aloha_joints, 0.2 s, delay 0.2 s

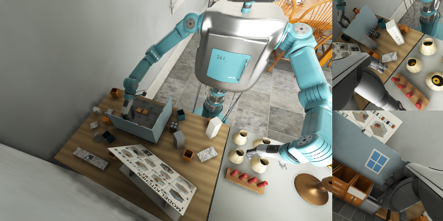R joints 22 49 -16 79 53 -44 9, 544 -443 123, 14 15 -98, 99 -10 12, 14, tips 16 32 124, 24 62 126, 6 61 125. L joints 76 26 -50 54 74 -101 -79, 564 269 273, 6 34 -94, 16 92 35, 96, tips 15 12 123, 21 -106 124, 4 -106 125. Torso joints 390. Base. Camera 876 2 917, -49 -28 -82, -41 91 -6
[1.320, 0.462, -0.871, 0.943, 1.293, -1.771, -1.374, 1.00, 0.015, 0.012, 0.123, 0.021, -0.106, 0.124, 0.004, -0.106, 0.125, 0.381, 0.847, -0.272, 1.374, 0.931, -0.765, 0.156, 0.15, 0.016, 0.032, 0.124, 0.024, 0.062, 0.126, 0.006, 0.061, 0.125, 0.390, 0.000, 0.000, 0.000]

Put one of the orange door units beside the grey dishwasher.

[1.320, 0.462, -0.871, 0.941, 1.293, -1.771, -1.375, 1.00, 0.015, 0.012, 0.123, 0.021, -0.106, 0.124, 0.004, -0.106, 0.125, 0.108, 0.931, -0.059, 1.545, 0.647, -0.805, 0.579, 0.25, 0.016, 0.027, 0.124, 0.024, 0.066, 0.126, 0.006, 0.066, 0.125, 0.390, 0.000, 0.000, 0.000]
